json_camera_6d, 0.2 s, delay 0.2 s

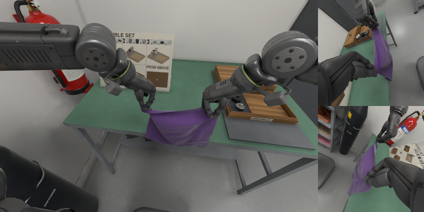R 156 24 376, 11 73 67, -91 -19 36, 0, tips 13 33 105, 20 39 104, 6 42 107, -9 36 48, -19 34 44. L -48 2 397, -12 73 67, -89 23 -40, 0, tips 13 -37 105, 19 -44 105, 6 -46 107, -8 -36 48, -19 -35 44. Base. Camera 475, 0 -70 -72
{"right": {"position": [0.156, 0.024, 0.376], "rotation": [-0.394, 0.657, -0.643, -0.912, -0.192, 0.363], "gripper": 0.000, "thumb": [0.013, 0.033, 0.105], "index": [0.020, 0.039, 0.104], "middle": [0.006, 0.042, 0.107], "ring": [-0.009, 0.036, 0.048], "little": [-0.019, 0.034, 0.044]}, "left": {"position": [-0.048, 0.002, 0.397], "rotation": [0.447, 0.642, -0.623, -0.887, 0.227, -0.403], "gripper": 0.000, "thumb": [0.013, -0.037, 0.105], "index": [0.019, -0.044, 0.105], "middle": [0.006, -0.046, 0.107], "ring": [-0.008, -0.036, 0.048], "little": [-0.019, -0.035, 0.044]}, "base": [0.000, 0.000, 0.000]}

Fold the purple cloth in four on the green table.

{"right": {"position": [0.168, 0.022, 0.486], "rotation": [-0.414, 0.650, -0.637, -0.910, -0.269, 0.316], "gripper": 0.000, "thumb": [0.013, 0.044, 0.101], "index": [0.018, 0.036, 0.103], "middle": [0.005, 0.035, 0.104], "ring": [-0.009, 0.036, 0.048], "little": [-0.018, 0.034, 0.043]}, "left": {"position": [-0.038, 0.001, 0.507], "rotation": [0.463, 0.634, -0.620, -0.886, 0.300, -0.355], "gripper": 0.000, "thumb": [0.014, -0.050, 0.101], "index": [0.019, -0.041, 0.104], "middle": [0.005, -0.038, 0.103], "ring": [-0.008, -0.035, 0.047], "little": [-0.018, -0.035, 0.044]}, "base": [0.000, 0.000, 0.000]}
